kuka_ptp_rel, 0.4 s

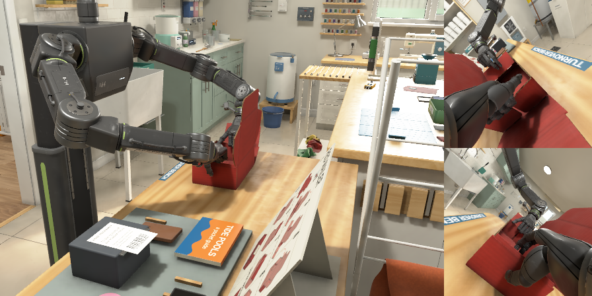R joints 58 44 -78 80 134 -51 -85, 507 -95 58, 1 42 -91, 1 91 42, 38, tips 12 16 104, 20 67 105, 5 67 105, -9 34 53, -18 33 48. L joints 63 41 -79 83 104 -59 -61, 509 121 39, -1 -2 -100, 1 100 -2, 0, tips 54 -80 67, 20 -41 60, 5 -42 62, -10 -38 57, -24 -38 51. Torso joints 759. Base. Camera 879 -1169 535, -29 89 -34, 95 31 2

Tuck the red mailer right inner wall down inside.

R: PTP_REL {A1 -1.00, A2 -0.72, A3 0.25, A4 -1.24, A5 -0.04, A6 -0.06, A7 -1.15}
R: GRIP(22.4)
L: PTP_REL {A1 0.00, A2 -0.04, A3 0.01, A4 -0.10, A5 0.03, A6 -0.03, A7 -0.05}
L: SET_index({index_x -1.0, index_y 0.0, index_z -0.5})
